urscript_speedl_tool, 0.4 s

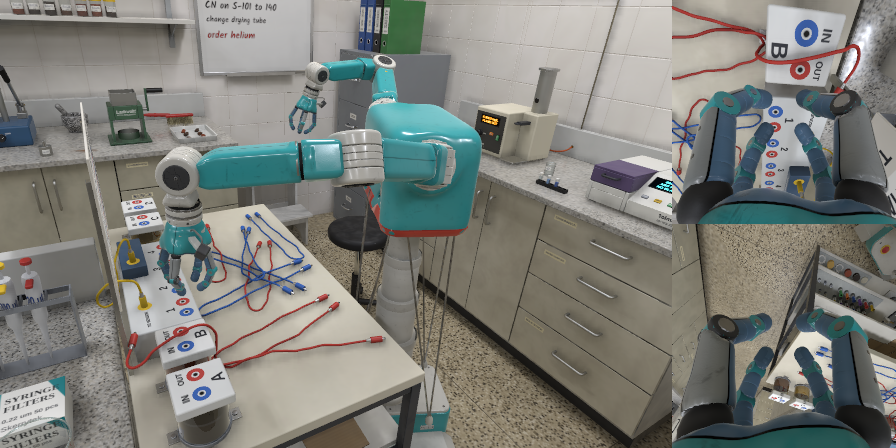R -122 404 1641, -29 96 -3, 9 0 -100, 34, tips 0 -24 124, 24 0 123, 0 24 123, -24 0 123. L -253 454 662, -5 100 -3, -17 -4 -98, 33, tips 0 24 123, 23 0 123, 0 -23 123, -24 0 123. Base. Camera 649, 2 44 90, 100 -4 0

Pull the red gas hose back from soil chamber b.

speedl(in_tool([0.000, 0.000, 0.000, 0.00, 0.00, 0.00]), a=5) # right
rq_move(186) # right
set_thumb([0.000, 0.000, 0.000]) # right
set_index([0.000, 0.000, 0.000]) # right
set_middle([0.000, 0.000, 0.000]) # right
set_ring([0.000, 0.000, 0.000]) # right
speedl(in_tool([0.035, 0.042, 0.120, 0.02, 0.04, -0.05]), a=5) # left
rq_move(187) # left
set_thumb([0.000, 0.000, 0.000]) # left
set_index([0.000, 0.000, 0.000]) # left
set_middle([0.000, 0.000, 0.000]) # left
set_ring([0.000, 0.000, 0.000]) # left
set_base([0.000, 0.000, 0.000])
